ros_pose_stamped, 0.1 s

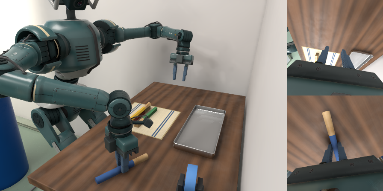R 481 -330 15, 0 0 -100, 89 -46 0, 17. L 473 244 123, 1 -26 -97, 100 0 1, 40. Base. Camera 757 -745 460, -41 82 -39, 90 44 0
right_pose: {position: {x: 0.4811, y: -0.3300, z: 0.0155}, orientation: {x: 0.856, y: 0.518, z: 0.001, w: 0.000}}
right_gripper: {position: 0.0168}
left_pose: {position: {x: 0.4727, y: 0.2444, z: 0.1228}, orientation: {x: 0.702, y: 0.701, z: -0.089, w: 0.094}}
left_gripper: {position: 0.0397}
base: {forward: 0.0000, left: 0.0000, turn_left: 0.000}

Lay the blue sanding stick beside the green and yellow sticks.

right_pose: {position: {x: 0.4810, y: -0.3289, z: 0.0235}, orientation: {x: 0.855, y: 0.518, z: 0.002, w: 0.000}}
right_gripper: {position: 0.0000}
base: {forward: -0.0001, left: 0.0001, turn_left: 0.000}
